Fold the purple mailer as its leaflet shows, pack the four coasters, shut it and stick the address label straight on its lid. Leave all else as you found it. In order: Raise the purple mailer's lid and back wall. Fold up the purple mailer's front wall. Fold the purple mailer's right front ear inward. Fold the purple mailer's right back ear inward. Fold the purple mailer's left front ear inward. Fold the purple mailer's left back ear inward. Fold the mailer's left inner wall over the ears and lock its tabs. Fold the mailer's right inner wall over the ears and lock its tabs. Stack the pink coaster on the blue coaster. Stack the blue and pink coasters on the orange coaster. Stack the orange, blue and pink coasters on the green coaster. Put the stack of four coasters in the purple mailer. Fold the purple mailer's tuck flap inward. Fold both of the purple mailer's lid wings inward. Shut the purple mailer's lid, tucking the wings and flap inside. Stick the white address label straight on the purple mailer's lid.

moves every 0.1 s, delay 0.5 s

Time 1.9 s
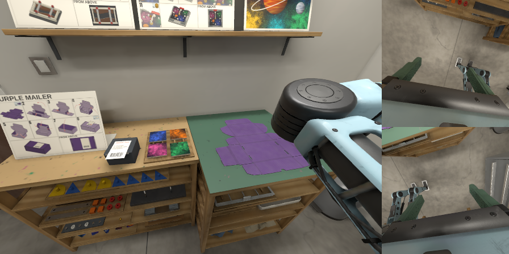C534 R630573292501600501599499516110e554528305 L377584275500600500599500515110e358533200 E491534

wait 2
B501497500
B502494500
B502491500
B503489500
B504486501
B505484501
B505481501
B506478500
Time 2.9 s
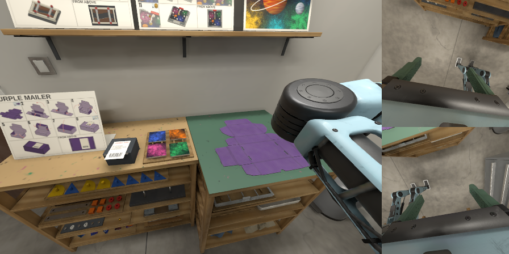C534 R630573292501600501599499516110e554529305 L377584275500600500599500515110e357533200 E491534

B507476500
B508474501
B508472501
B508470501
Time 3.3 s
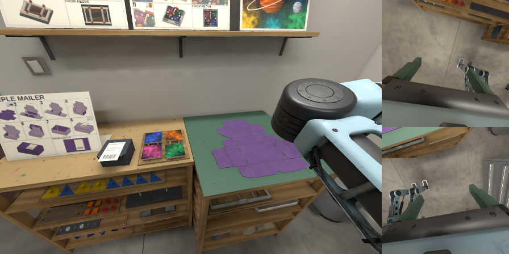C534 R630573292501600501599499516110e553529305 L377584275500600500599500515110e357533200 E491534

B509468501
B509467501
B510466501
B510464501
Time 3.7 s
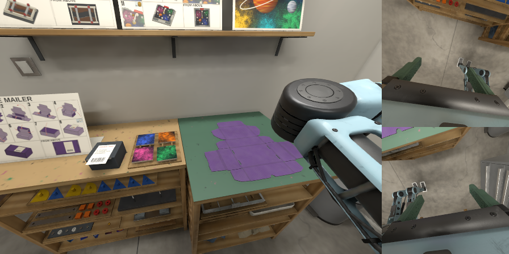C534 R630573292501600501599499516110e553528305 L377584275500600500599500515110e356533200 E491534

B511462501
B511462501
B511461501
B511461501
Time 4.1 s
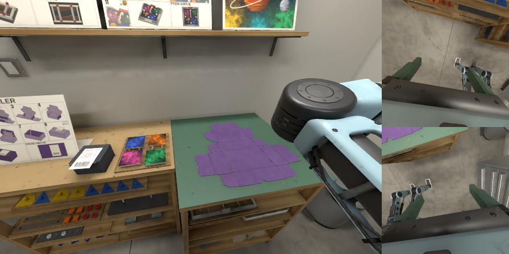C534 R630573292501600501599499516110e554528306 L377584275500600500599500515110e358533200 E491534

B511460501
B512460501
B512460501
B511460501
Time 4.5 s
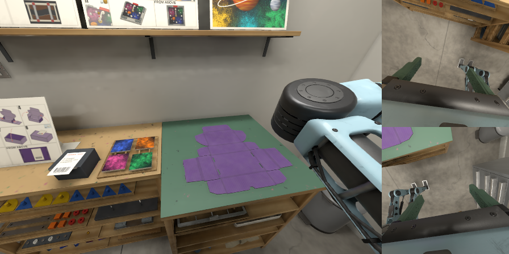C534 R630573292501600501599499516110e552528305 L377584275500600500599500515110e356533199 E491534

B511461501
B511461501
B511462501
B510463501
